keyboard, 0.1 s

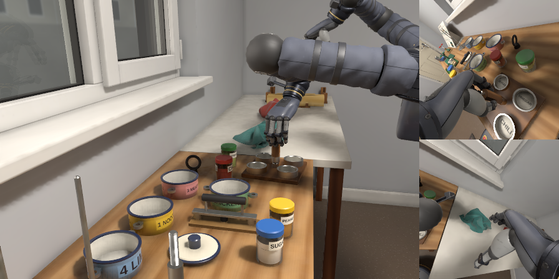R 358 81 1211, 0 100 0, -78 0 62, 96, tips 15 -12 123, 21 106 124, 4 106 125, -13 107 122, -28 104 102. L 196 312 1017, 0 100 0, 72 0 69, 19, tips 15 -29 124, 22 -63 126, 4 -62 125, -13 -56 122, -28 -59 109. Camera 413, -1 28 96, 100 3 0

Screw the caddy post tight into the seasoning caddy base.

L> f1 e4 x16 index -1 1 -1 middle 0 1 -1 little 1 2 0
